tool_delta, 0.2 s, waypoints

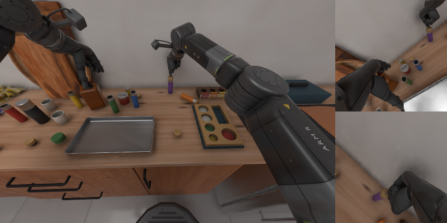R 20 288 581, 0 100 0, -21 0 98, 0, tips 22 44 81, 17 47 124, 6 43 74, -10 40 67, -22 38 60. L -271 197 381, 0 100 0, 0 0 -100, 96, tips 15 12 123, 21 -106 124, 4 -106 125, -13 -107 122, -28 -104 102. Base. Head 0 37. Camera 411, 0 70 71, 100 0 0

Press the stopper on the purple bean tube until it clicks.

R499499506500500500500t500500500i500500500m500500500r500500500l500500500 L500500500500500500500 B500500501 E501500
